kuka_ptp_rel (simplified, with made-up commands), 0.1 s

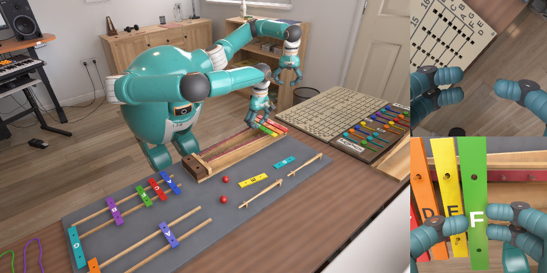R joints 132 10 -85 76 -77 81 8, 399 195 94, 0 1 -100, -10 -100 -1, 16, tips 0 -18 130, 12 14 131, -12 14 131. L joints 125 128 -89 122 -74 92 -127, 339 469 173, 0 0 -100, -84 -53 0, 28, tips 0 23 129, 12 -22 130, -12 -22 130. Torso joints 356. Base. Camera 956 -511 662, -66 49 -57, 64 77 -7

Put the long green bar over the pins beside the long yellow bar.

R: PTP_REL {A1 -0.03, A2 0.12, A3 -0.21, A4 0.99, A5 -0.58, A6 -0.56, A7 0.37}
R: GRIP(0.7)
